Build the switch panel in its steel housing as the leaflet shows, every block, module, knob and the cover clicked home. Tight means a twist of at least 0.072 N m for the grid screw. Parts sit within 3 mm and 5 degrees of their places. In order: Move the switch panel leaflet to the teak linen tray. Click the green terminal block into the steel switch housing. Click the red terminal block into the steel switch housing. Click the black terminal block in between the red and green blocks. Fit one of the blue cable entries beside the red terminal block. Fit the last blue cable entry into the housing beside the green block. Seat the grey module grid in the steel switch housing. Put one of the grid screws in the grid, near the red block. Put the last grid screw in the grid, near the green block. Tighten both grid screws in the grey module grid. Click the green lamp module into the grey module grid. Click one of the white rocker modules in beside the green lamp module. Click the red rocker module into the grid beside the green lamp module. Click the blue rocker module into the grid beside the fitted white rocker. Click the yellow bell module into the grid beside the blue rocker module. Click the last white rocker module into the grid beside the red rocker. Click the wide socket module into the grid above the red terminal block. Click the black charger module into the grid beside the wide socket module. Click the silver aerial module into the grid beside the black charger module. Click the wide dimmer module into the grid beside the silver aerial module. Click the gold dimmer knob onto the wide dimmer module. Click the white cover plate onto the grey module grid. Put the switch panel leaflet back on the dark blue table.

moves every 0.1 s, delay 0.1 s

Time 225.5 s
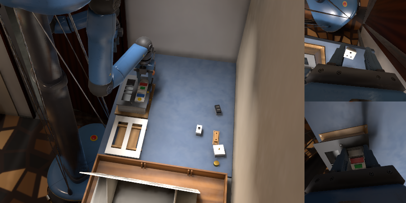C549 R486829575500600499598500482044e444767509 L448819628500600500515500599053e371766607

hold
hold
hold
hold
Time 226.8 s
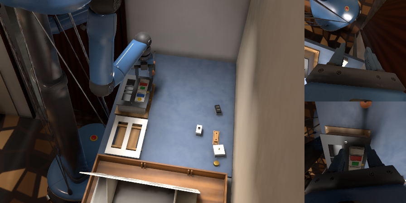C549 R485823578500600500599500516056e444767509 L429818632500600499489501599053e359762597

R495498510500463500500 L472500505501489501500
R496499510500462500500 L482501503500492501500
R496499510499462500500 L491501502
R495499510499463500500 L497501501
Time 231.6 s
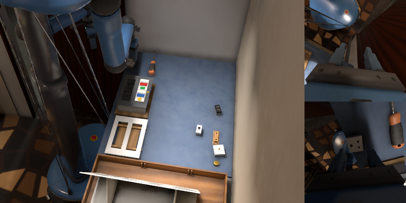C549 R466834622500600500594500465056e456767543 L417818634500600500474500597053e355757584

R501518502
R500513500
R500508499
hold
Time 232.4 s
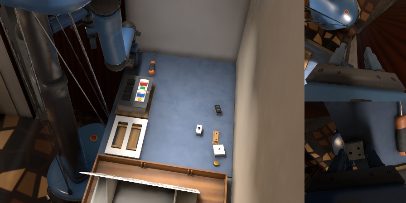C549 R466841623500600500594500465056e457767545 L417818634500600500474500597053e355757584

hold
hold
hold
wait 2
R500491498500504500500
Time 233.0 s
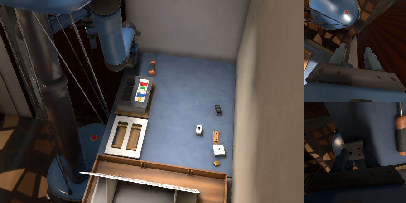C549 R466841623500600500594500465044e457767545 L417818634500600500474500597053e355757584

R500482495500510500500
R501480489500520500500
R501482484499529500500
R501484482499533500500
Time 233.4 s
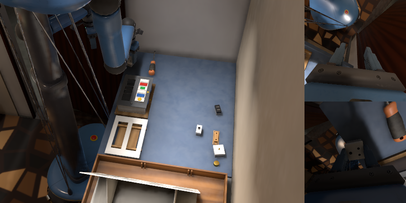C549 R467834619500600500583500444044e456767541 L417818634500600500474500597053e355757584

R502486481500534500500
R502488481500534500500
R501488482499535500500
R501489482499535500500
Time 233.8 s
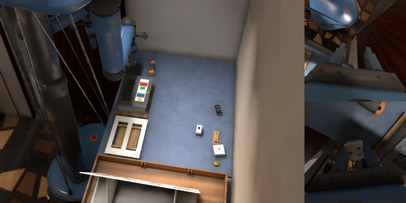C549 R467828612500600500550500413044e456769533 L417818634500600500474500597053e355757584

R502490481500535500500
R502490480500535499500
R501490480499535500500
R501492481500535500500
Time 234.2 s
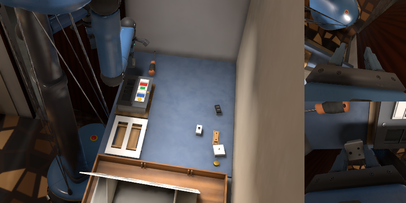C549 R468822602500600500491500400044e454769525 L417818634500600500474500597053e355757584

R501493481500536500500
R501494480500536500500
R502495480500535500500
R502496480500535500500
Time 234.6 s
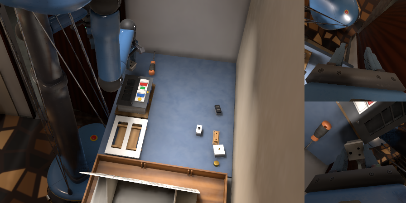C549 R468818594500600500440500420044e453768517 L417818634500600500474500597053e355757584

R501497480500536500500
R501498479500536500500
R501499479500535500500
R501500479500535500500
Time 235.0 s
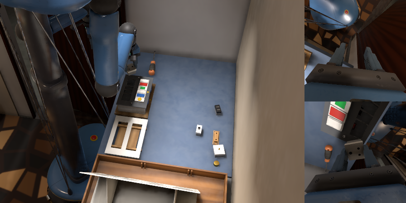C549 R469816585500600500407500463044e450767508 L417818634500600500474500597053e355757584

R501501480500534500500
R501504483500529500500
R501507487500523500500
R500512492500514500500
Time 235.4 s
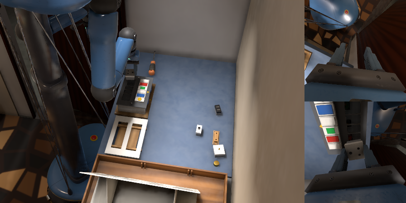C549 R469817576500600501400500509044e447765500 L417818634500600500474500597053e355757584

R500515496499506500500
R500511499
hold
R500501501501500500500
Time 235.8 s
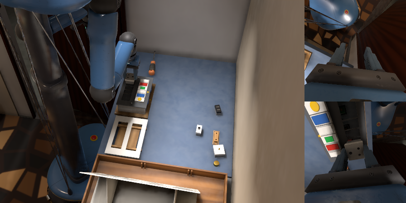C549 R469821575500600500402500519044e447764498 L417818634500600500474500597053e355757584

hold
hold
hold
R500503500
R500504500
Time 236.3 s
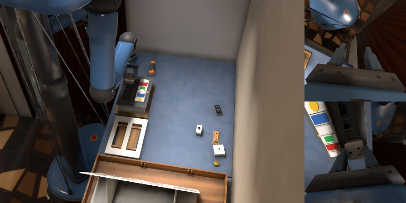C549 R469821575500600500402500519044e446764498 L417818634500600500474500597053e355757584

R500505500
R500505500
R500505500
R500505500
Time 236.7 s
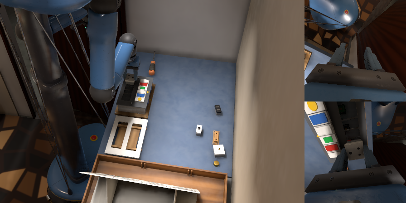C549 R469823575500600500402500519044e446764498 L417818634500600500474500597053e355757584

R500505500
R500506500
R500506500
R500506500
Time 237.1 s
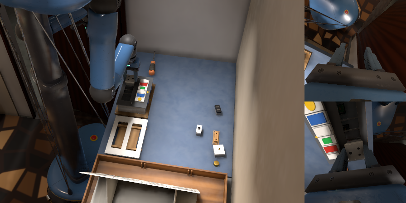C549 R469825575500600500402500519044e446764498 L417818634500600500474500597053e355757584

R500506500
R500506500
R500506500
R500506500
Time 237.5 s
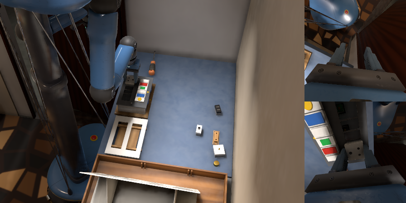C549 R469827575500600500402500519044e446764498 L417818634500600500474500597053e355757584

R500506500
R500506500
R500506500
R500507500
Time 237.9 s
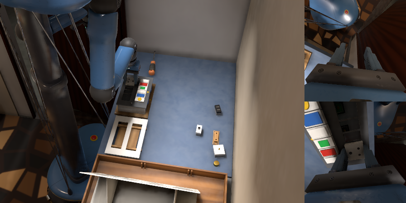C549 R469829575500600500402500519044e446764498 L417818634500600500474500597053e355757584

R500509500
R500511500
R500501500
hold
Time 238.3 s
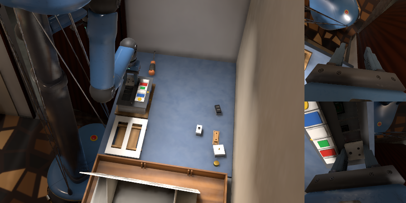C549 R469830575500600500402500519044e446764499 L417818634500600500474500597053e355756584

hold
hold
hold
hold
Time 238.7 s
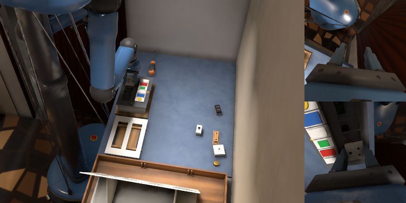C549 R469830575500600500402500519044e446764498 L417818634500600500474500597053e355757584

R500502500500500500510
R500503500500500500509
hold
hold
hold
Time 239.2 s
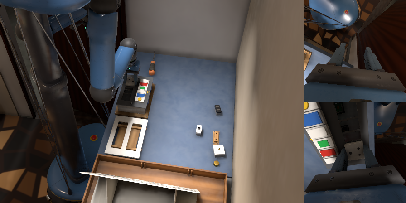C549 R469830575500600500402500519051e446764499 L417818634500600500474500597053e355757584

hold
hold
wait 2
R502492499500501500500
R507484498500503500503
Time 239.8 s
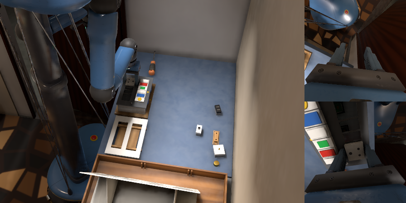C549 R469830575500600500402500519053e446764499 L417818634500600500474500597053e355757584

R521484494500507500500
R535488489500511500500
R544492487500515500500
R549495485500517500500
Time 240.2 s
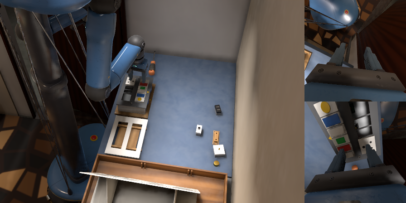C549 R478823572500600501404500529056e442764500 L417818634500600500474500597053e355757584

R551497484499517500500
R551498484499517500500
R552500484499517500500
R552501484499517499500
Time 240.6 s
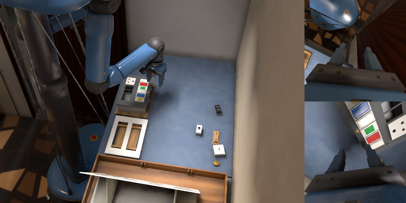C549 R499821565499600501415498552056e439767513 L417818634500600500474500597053e355757584

R552501484499517499500
R552502483499517499500
R552503483499517499500
R552504484499517499500
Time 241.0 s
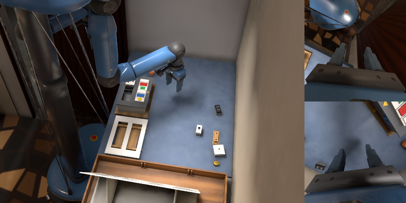C549 R525821557499600501433499575056e450769524 L417818634500600500474500597053e355757584

R552504484499517499500
R551505484500517499500
R551505484500517500500
R551506484499517500500
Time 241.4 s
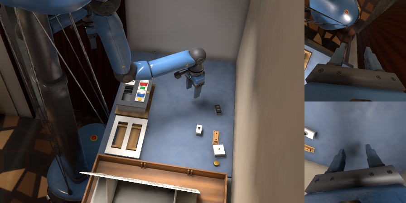C549 R547823549499600501455499589056e467768529 L417818634500600500474500597053e355757584

R552506484499517499500
R550507485499517499500
R544509487500515499500
R536511489500512499500
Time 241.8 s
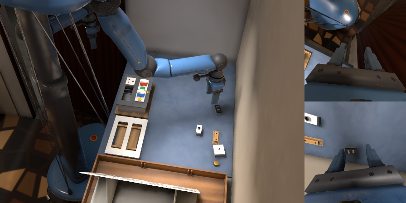C549 R569826542499600500479500598056e488762531 L417818634500600500474500597053e355757584

R522514493500507499500
R510514498500503499500
R503509500
R501504500
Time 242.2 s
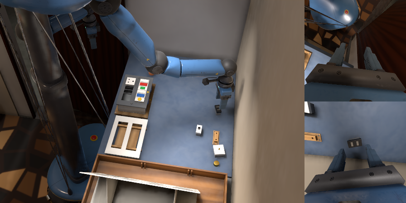C549 R577831539499600500488500599056e499757531 L418818634500600500474500597053e355757584

hold
R500501500
hold
hold
R495513499
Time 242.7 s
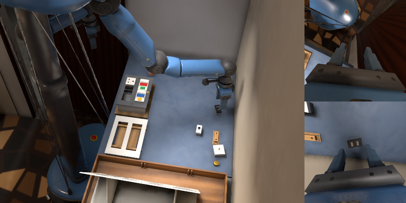C549 R577831539500600500488500599056e500757531 L417818634500600500474500597053e355757584

R491523499
R494523499
R498518500
R500513500
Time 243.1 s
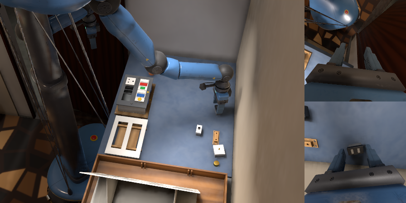C549 R575839539500600500488500599056e499757531 L417818634500600500474500597053e355757584

R501508500
R501504500
hold
hold
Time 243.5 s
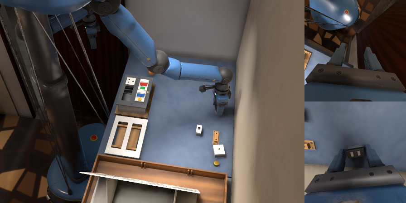C549 R575842539500600500488500599056e501756531 L417818634500600500474500597053e355757584

R500501500500500500479
hold
hold
hold
hold
